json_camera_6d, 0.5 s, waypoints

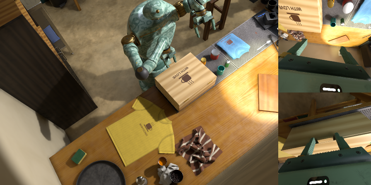R 243 -220 1763, 37 67 65, 80 -58 15, 66. L 448 -407 1554, 37 80 47, 89 -45 7, 110. Base. Camera 1650, -15 -43 -89
{"right": {"position": [0.243, -0.220, 1.763], "rotation": [-0.475, -0.467, 0.746, 0.800, -0.582, 0.145], "gripper": 0.066}, "left": {"position": [0.448, -0.407, 1.554], "rotation": [-0.265, -0.391, 0.881, 0.890, -0.451, 0.067], "gripper": 0.110}, "base": [0.000, 0.000, 0.000]}

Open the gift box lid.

{"right": {"position": [0.243, -0.220, 1.763], "rotation": [-0.474, -0.467, 0.746, 0.800, -0.583, 0.144], "gripper": 0.052}, "left": {"position": [0.448, -0.407, 1.554], "rotation": [-0.265, -0.391, 0.881, 0.890, -0.451, 0.068], "gripper": 0.110}, "base": [0.000, 0.000, 0.000]}
